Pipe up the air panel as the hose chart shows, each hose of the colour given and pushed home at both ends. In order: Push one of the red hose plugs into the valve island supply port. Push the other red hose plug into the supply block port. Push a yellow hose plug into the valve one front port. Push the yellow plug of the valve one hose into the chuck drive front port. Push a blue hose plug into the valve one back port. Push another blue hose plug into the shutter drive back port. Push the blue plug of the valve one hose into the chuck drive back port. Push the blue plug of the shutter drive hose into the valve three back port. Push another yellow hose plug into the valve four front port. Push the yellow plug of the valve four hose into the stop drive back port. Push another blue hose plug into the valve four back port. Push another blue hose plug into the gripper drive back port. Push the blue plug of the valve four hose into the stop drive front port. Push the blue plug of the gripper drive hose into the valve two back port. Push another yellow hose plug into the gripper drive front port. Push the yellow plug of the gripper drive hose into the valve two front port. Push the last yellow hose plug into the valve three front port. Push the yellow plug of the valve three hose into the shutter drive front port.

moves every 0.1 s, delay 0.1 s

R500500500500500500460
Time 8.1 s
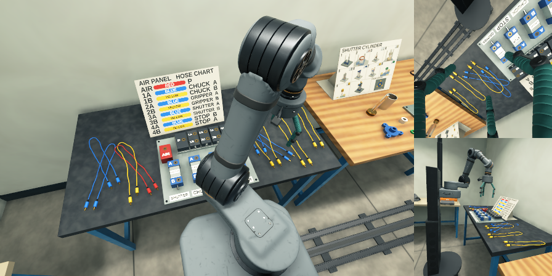C554 R558646362500600500403500476128e524543323 E486554

R500495500500500500460
R500488500500500500460
R500480500500500500460
R500473500500500500460
R500468500500500500460
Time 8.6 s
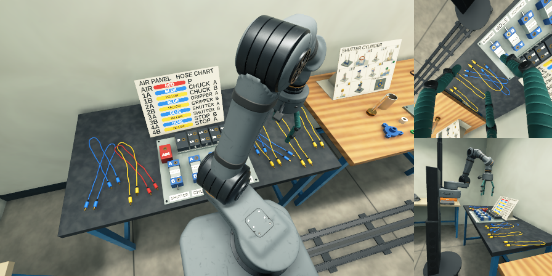C554 R557637362501600500403501476099e522541320 E486554

R501466500500500500460
R500468500500500500460
R500473500499500501460
R500480500499500501460
R501486501
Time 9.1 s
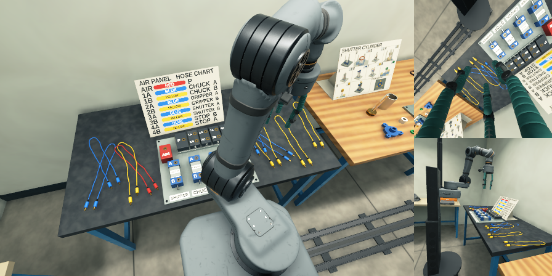C554 R558621362501600500403501476053e520540317 E486554

R500491501
hold
hold
hold
E510501
E531502
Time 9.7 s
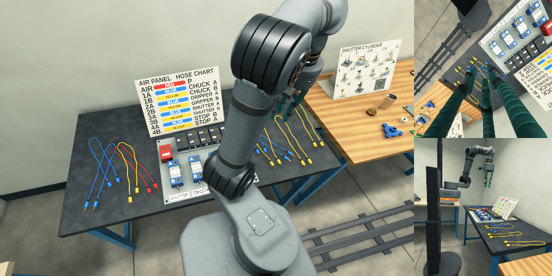C554 R558619362500600500403500476031e520540317 E486554

E551503
E557504
E541503
hold
hold
